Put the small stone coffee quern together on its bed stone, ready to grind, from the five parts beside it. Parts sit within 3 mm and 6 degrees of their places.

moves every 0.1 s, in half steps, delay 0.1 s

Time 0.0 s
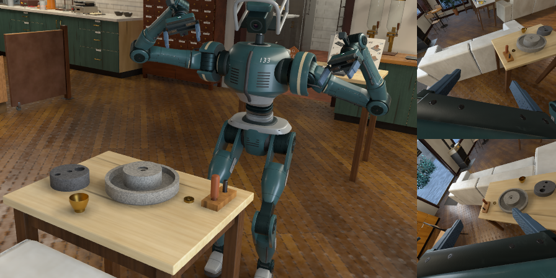C520 R477554662511556418404528506110e426576737 L614574625452553430440538571110e678607681

hold
B502498501
B507494503
B514489506
B521483509
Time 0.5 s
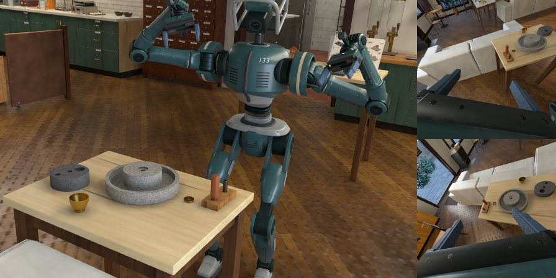C520 R476553661512556418404528505110e425576736 L612574625452553430440538570110e677607681

B528477512
B533472515
B537468517
B541466518
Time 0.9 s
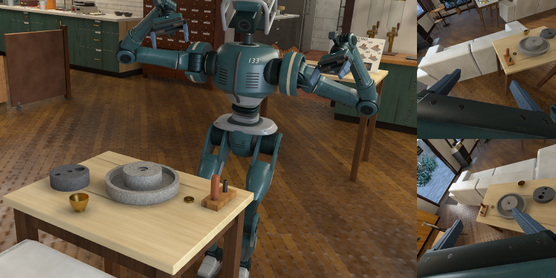C520 R464554651515556418404528502110e413576726 L602574620455553428437538568110e667607679

B544464519
B544464519
B545463520
B543465519
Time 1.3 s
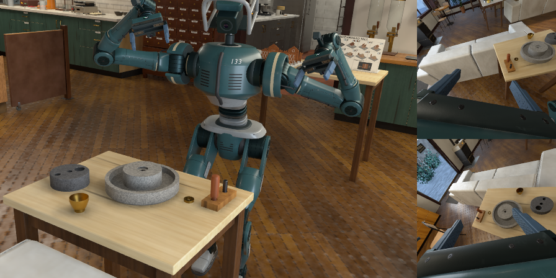C520 R448554635519556419404528496110e393576708 L588574612459553426434538564110e649607675

B541466518
B536470516
B532474514
B526478512
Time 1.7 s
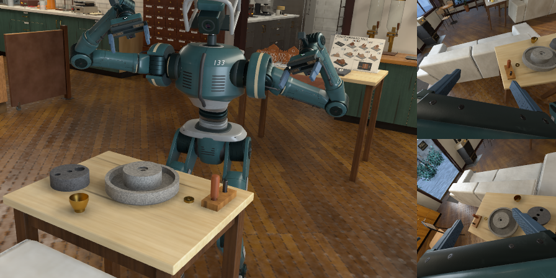C520 R434554620523556420404528491110e375576689 L575574604463553424431538561110e632607670

B520483509
B513489506
B507495503
hold
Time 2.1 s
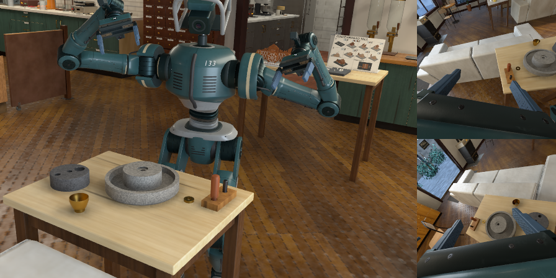C520 R428554613525556421405528489110e366576679 L569574600464553423429538559110e624607666

hold
hold
hold
hold
hold
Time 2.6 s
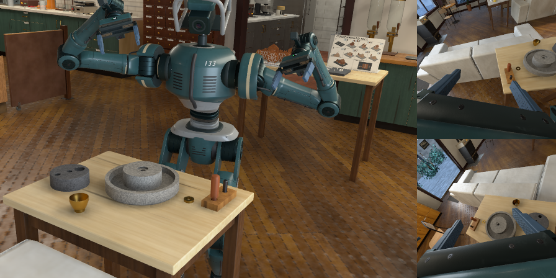C520 R428554613525556421405528489110e366576678 L569574600464553423429538559110e623607666

L500502500
L501506496503498501500
L502510493504496505500
L501512491506496506500e497508492
L502518487509496507500e496514489
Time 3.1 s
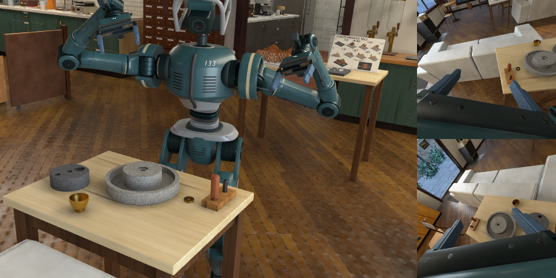C520 R428554613525556421405528489110e366576678 L569576599465554424427535559110e623607667

L500522483510494509500e494514487
L500528481512492511500e494518489
L500532481512492511500e492518490
L497536478515490512500e491518486
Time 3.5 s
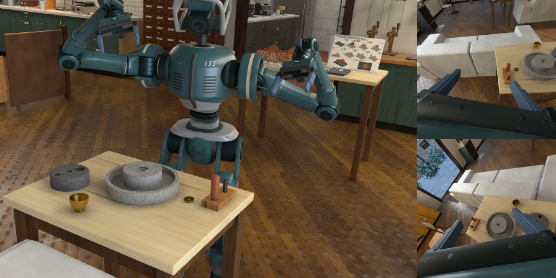C520 R428554613525556421405528489110e366576678 L569581595464557426423526558110e622610664

L494540477517490513500e490520482
L489544474519490512500e488520477
L486548473519490512500e486524477
L482548472519490512500e486524477
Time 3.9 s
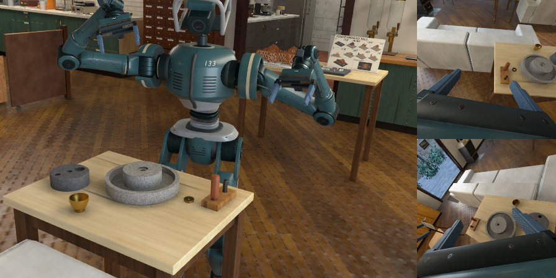C520 R428554613525556421405528489110e366576678 L567591589463564432416509554110e619615659

L476552474519490512500e482524472
L470554474521490512500e481522469
L464556474523490511500e478522465
L460554476522490507500e477518464
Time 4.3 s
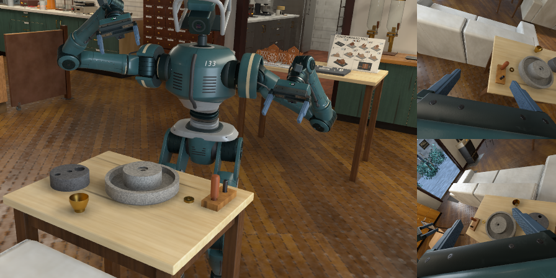C520 R428554613525556421405528489110e366576678 L561602584462570440413494548110e615620653

L457552479519492506500e477518464
L451552481518492504500e476516462
L448552484520494502500e476514460
L446550485517494500500e473510459
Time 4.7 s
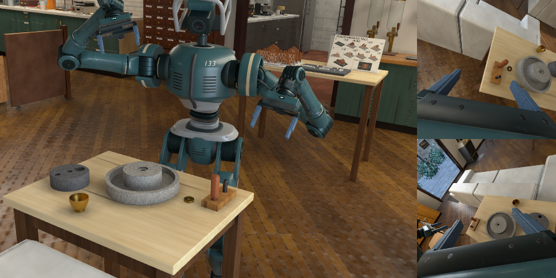C520 R428554613525556421405528489110e366576678 L552612580463576447411485542110e612622647

L445548487516494499500e471510459
L444544492514494497500
L446542496513496494500
L448540497510496492500e474500460
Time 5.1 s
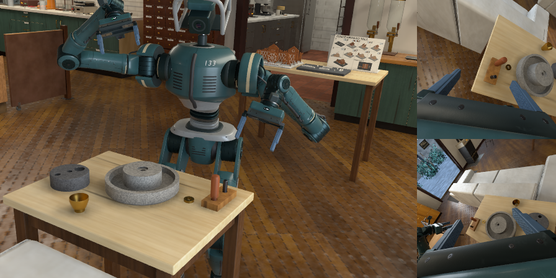C520 R428554613525556421405528489110e366576678 L539623578467584456408483536110e604624636

L450536496508496493500e474496462
L455532499506496492500e476494466
L458530500505496490500e478494467
L462528500503496490500e479492469
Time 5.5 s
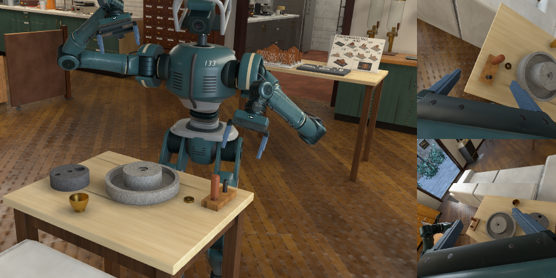C520 R428554613525556421405528489110e366576678 L529630577474588459406487533110e599623629

L466524501501496491500e479490471
L471520502501498489500e483490474
L475518502501498489500e483490476
L479516501499498492500e487490481
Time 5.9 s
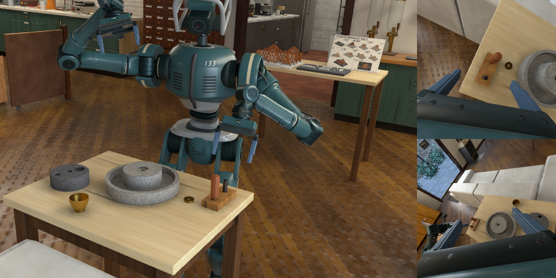C520 R428554613525556421405528489110e366576678 L523634577481590460405494531110e596622624

L485514501498498494500e491492486
L487510500498498494500e492492488
L490508501e492492490
L494506500499500496500e491496493
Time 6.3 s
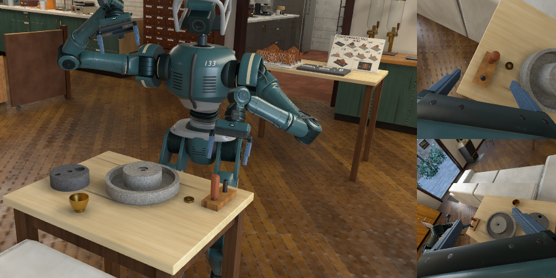C520 R428554613525556421405528489110e366576678 L520637577486590459404499530110e593620621

L497504499e496498495
hold
hold
hold
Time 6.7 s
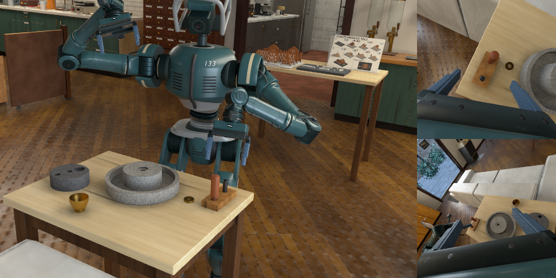C520 R428554613525556421405528489110e366576678 L519638577487590458405500530110e592619620

L501506502500500500493
L502514499500500500478
L502524499
L502530499500500500476
L502532499
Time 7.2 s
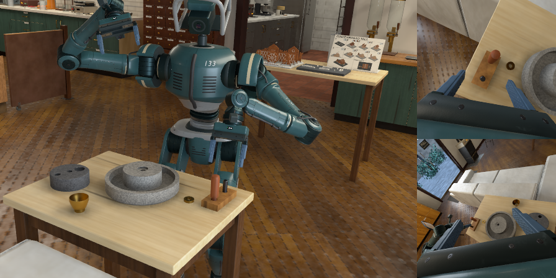C520 R428554613525556421405528489110e366576678 L520640577487590458404500530088e593620621

L502532499500500500478
L501532497
L503534497500500500480
L504538499
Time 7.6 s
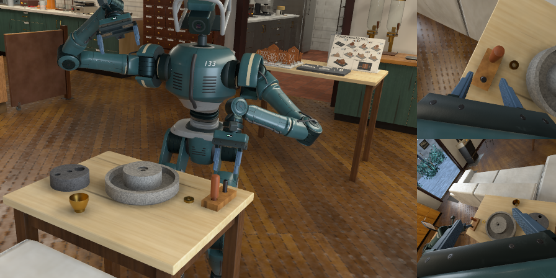C520 R428554613525556421405528489110e366576678 L520648577487590458404500530053e595622624

L502542499500500500487
L500540500
L500534500
L498522501
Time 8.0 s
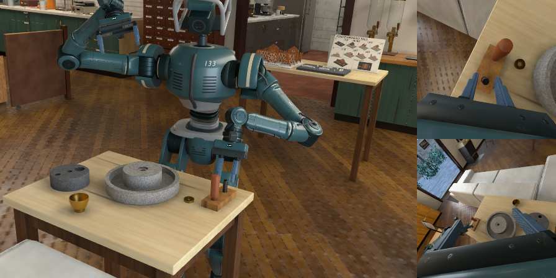C520 R428554613525556421405528489110e366576678 L521655577487590458404500529036e596624626

L500514500
hold
hold
hold
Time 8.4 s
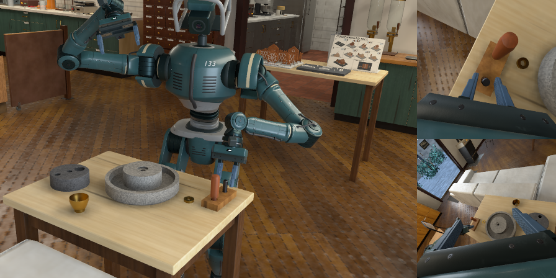C520 R428554613525556421405528489110e366576678 L520659577487590458404500529036e596625627

L500500500500500500464
hold
hold
hold
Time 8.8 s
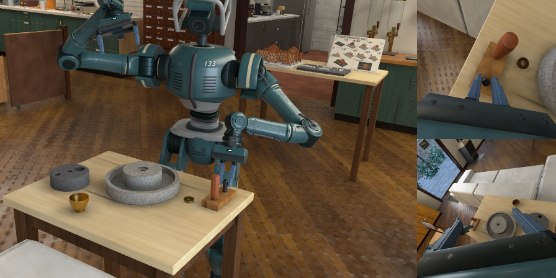C520 R428554613525556421405528489110e366576678 L521659577487590458404500529015e596625627

hold
hold
L500488500
L500470500
L484452501500502500500
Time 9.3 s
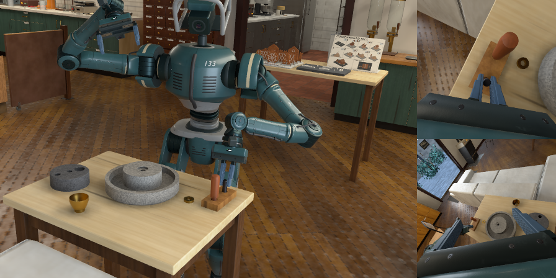C520 R428554613525556421405528489110e366576678 L521658577487590458404500529015e596625627

L458446506500508500500
L427448508500516500500
L403456512500522500500
L386462514500524500500
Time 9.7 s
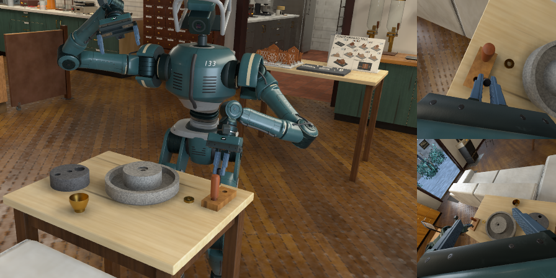C520 R428554613525556421405528489110e366576678 L512648578485590459406500535015e589624620

L376464515500528500500e401480441
L374468516500528500500e403468447
L372468517500528500500
L372468517500528500500
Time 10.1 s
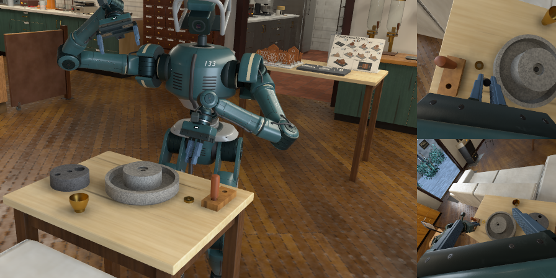C520 R428554613525556421405528489110e366576678 L487640581478590463415500552015e568621608

L374472516498528501500
L384480514499526503500
L403494512499522503500
L429506510501516502500
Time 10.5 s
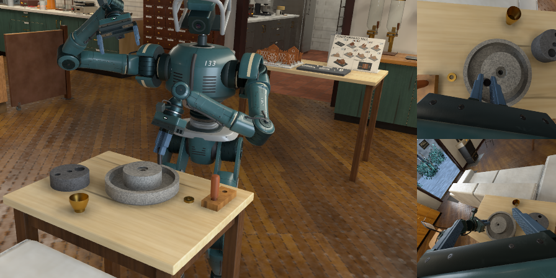C520 R428554613525556421405528489110e366576678 L461635584471590468427500568015e546616604

L453514506501510502500
L477518502500506500500
L490518501
L496512499
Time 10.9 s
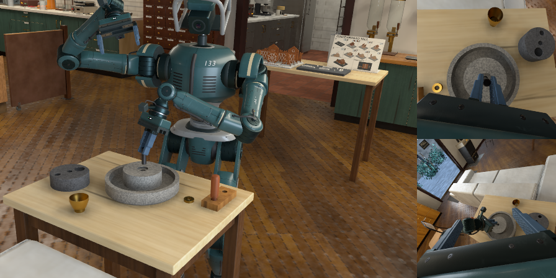C520 R428554613525556421405528489110e366576678 L451637586468590471433500574015e538615604

L500508500
L500504500
hold
hold
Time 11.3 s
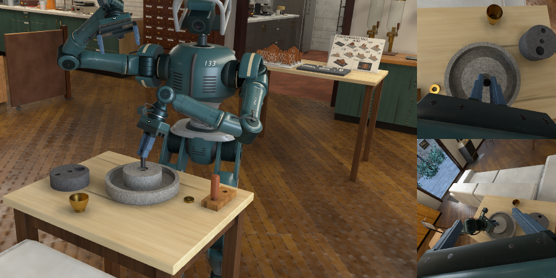C520 R428554613525556421405528489110e366576678 L450639586468590471433500574015e538616604

hold
L500502500
L500506500
L501512502
L501512502
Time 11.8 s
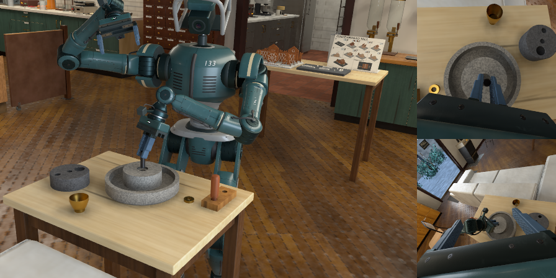C520 R428554613525556421405528489110e366576678 L450640586468590471433500574015e538617605

L501512502
L500512500
L500512500
L498512501
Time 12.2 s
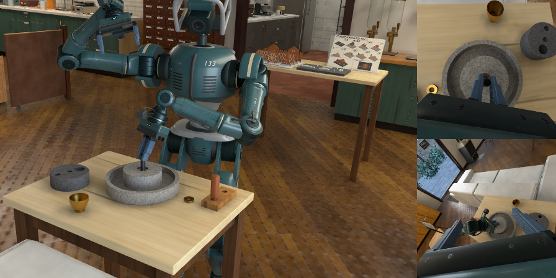C520 R428554613525556421405528489110e366576678 L450643586468590471433500574015e539618605

L500512500
L501512502
L501510502
L501510502
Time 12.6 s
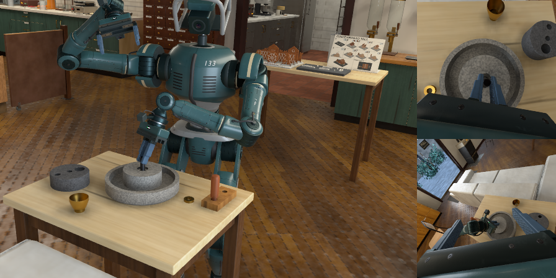C520 R428554613525556421405528489110e366576678 L450645586468590471433500574015e539619605

L501512502
L500512500
L500512500
L501510502
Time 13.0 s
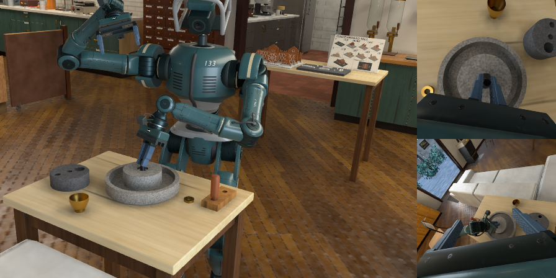C520 R428554613525556421405528489110e366576678 L450648586468590471433500574015e539620606

L501506502
hold
hold
L500502500500500500519
hold
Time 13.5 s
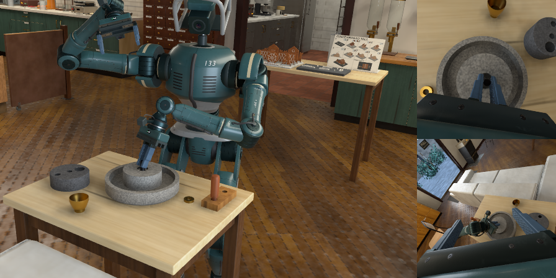C520 R428554613525556421405528489110e366576678 L450648586468590470433500574015e540621606

hold
L500500500
hold
hold
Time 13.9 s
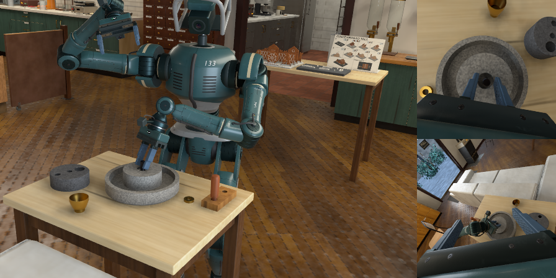C520 R428554613525556421405528489110e366576678 L450649586468590470433500574034e540621606

R497504499 L500496500
R492520494505496502500 L500478500
R483540489512490504500 L500456500
R473568482520482508500 L507438496500496500500
R462592475525476510497 L519436489500490500509
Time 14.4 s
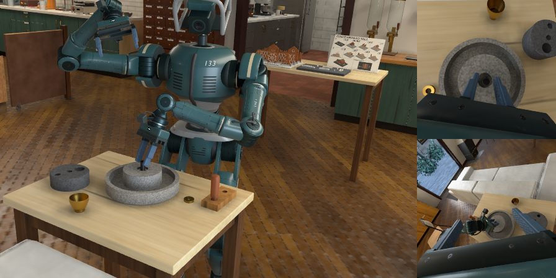C520 R426559611528561425405526486110e365580680 L450643586468590470433500574034e539617605

R454608471530474513500 L551456476499476503500
R450614471531472515500 L580486462499462503512
R449616469530472519500 L600526453499452503500e574508500
R447616470530470519500 L604550451498448501508e582514505
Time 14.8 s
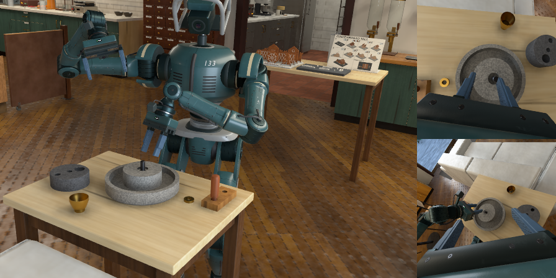C520 R416582605533577446406521473107e364588682 L462636580473589464419500559051e549616603

R447614470529470522500 L603562454498450501500
R445616468527470522496 L598562458496454501505
R445614468524472526500 L581556464496462501500
R443614469524472528496 L560548473498472501500
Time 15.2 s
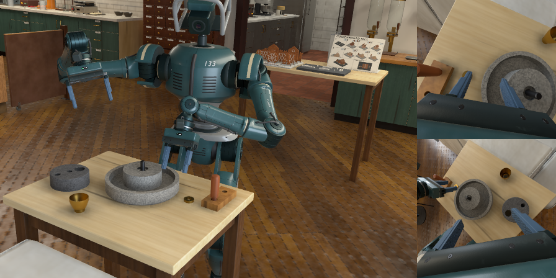C520 R406603600531589467410516458106e366592678 L481647572485588456405500531064e560620606

R443612469522472528500 L538536483500482500500
R442610467521472529500 L522524490500488500500
R445604468518472528500 L511516496
R450596471514476527500 L505510496
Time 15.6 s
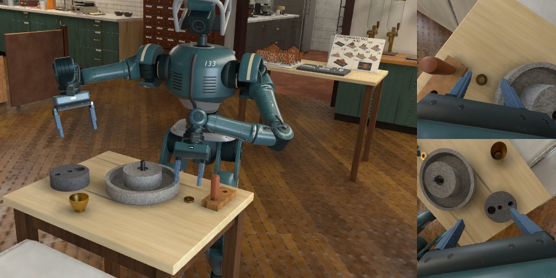C520 R395626593518598488418508443102e370596669 L490655568492588453401500516064e566623609

R460582476510480522500
R468566481506484517500
R481544488504490511500
R489528493503496508500
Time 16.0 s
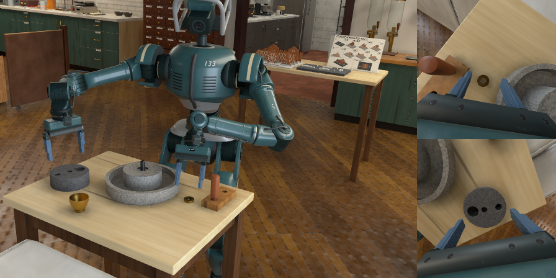C520 R386644588504600499427502431102e374600663 L491656567492588453401500516064e567623609

R496514495
R497508497
R497504499
R500502500
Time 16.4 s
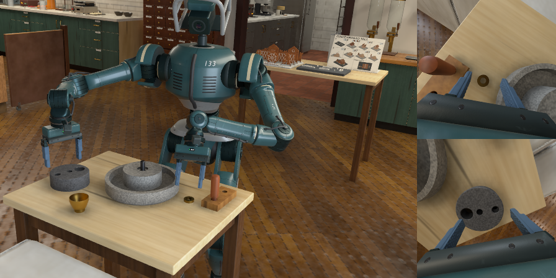C520 R384648587500600500429500430102e375601661 L491656567492588453401500516064e567623609

hold
hold
L502520499500500500496
L504542499500500500490
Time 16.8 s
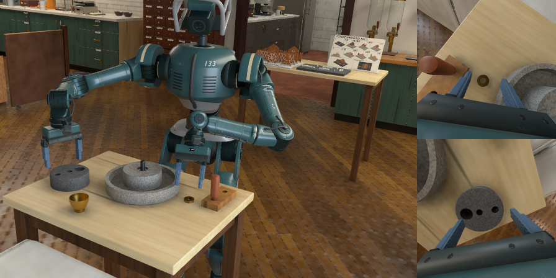C520 R384648587500600500429500430102e375601661 L491657567492588453401500516060e567624610

L504552499
L502544499
L500530500
L500518500
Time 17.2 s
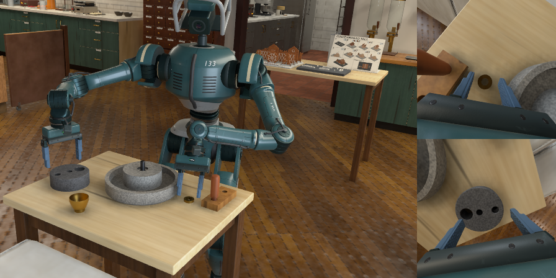C520 R384648587500600500429500430102e375601661 L491666567493588453401500516054e568626611

hold
L500502500500500500497
L500500500500500500497
hold
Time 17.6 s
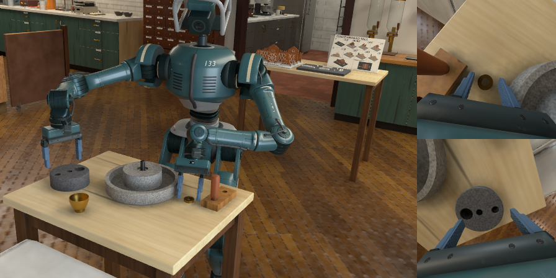C520 R384648587500600500429500430102e375601661 L491667567492588453401500516051e568627612

hold
hold
L500500500500500500460
L500500500500500500460
L500500500500500500460
